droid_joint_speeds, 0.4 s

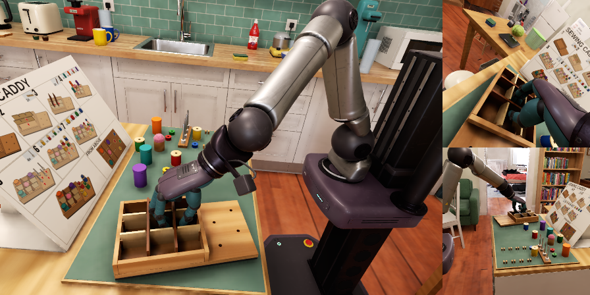R joints -2 29 40 95 -65 40 71, 569 260 910, 7 -1 -100, 99 9 7, 17, tips 15 31 125, 24 63 126, 7 63 126, -10 40 61, -21 39 55. Torso joints 546. Base. Camera 551 626 1310, -13 -84 -52, -99 10 10

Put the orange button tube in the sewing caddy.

[0.12, -0.11, 0.16, -0.13, 0.25, 0.16, -0.29, 0.84, 0.000, 0.003, 0.001, 0.000, 0.000, 0.000, 0.000, 0.000, 0.000, 0.000, 0.000, 0.005, -0.001, 0.000, 0.008, 0.000, 0.000, 0.000, 0.000]
